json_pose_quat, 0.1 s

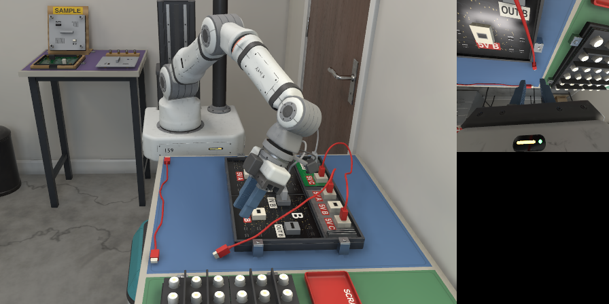R 745 114 934, 10 -49 -86, 98 18 2, 29. Base. Camera 1543 -25 1460, -89 12 -44, 12 99 2
{"arm": {"position": [0.745, 0.114, 0.934], "rotation": [0.206, 0.621, 0.739, -0.160], "gripper": 0.029}, "base": [0.000, 0.000, 0.000]}

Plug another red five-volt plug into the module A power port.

{"arm": {"position": [0.757, 0.086, 0.891], "rotation": [0.238, 0.598, 0.741, -0.189]}}
